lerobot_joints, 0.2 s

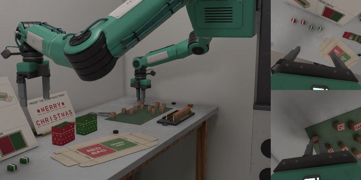R joints 28 42 -24 47 50 -72 96, 568 -617 36, 0 -1 -100, -94 34 0, 20. L joints 41 42 -46 94 56 -98 36, 594 303 234, 0 0 -100, 0 -100 0, 110. Torso joints 829. Base. Camera -117 1284 486, 35 -92 -19, -94 -35 -1
{"right_j1.pos": 28.5, "right_j2.pos": 42.5, "right_j3.pos": -24.1, "right_j4.pos": 47.4, "right_j5.pos": 50.1, "right_j6.pos": -72.4, "right_j7.pos": 95.6, "right_grip.pos": 18, "left_j1.pos": 41.1, "left_j2.pos": 41.9, "left_j3.pos": -45.7, "left_j4.pos": 94.4, "left_j5.pos": 56.1, "left_j6.pos": -98.1, "left_j7.pos": 36.1, "left_grip.pos": 100, "t1.pos": 828.8, "forward.pos": 0.0, "left.pos": 0.0, "turn_left.pos": 0.0}

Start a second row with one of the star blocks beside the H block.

{"right_j1.pos": 27.0, "right_j2.pos": 44.6, "right_j3.pos": -23.2, "right_j4.pos": 52.6, "right_j5.pos": 50.8, "right_j6.pos": -75.2, "right_j7.pos": 97.6, "right_grip.pos": 0, "left_j1.pos": 41.1, "left_j2.pos": 41.9, "left_j3.pos": -45.7, "left_j4.pos": 94.5, "left_j5.pos": 56.1, "left_j6.pos": -98.1, "left_j7.pos": 36.1, "left_grip.pos": 100, "t1.pos": 828.9, "forward.pos": 0.0, "left.pos": 0.0, "turn_left.pos": 0.0}
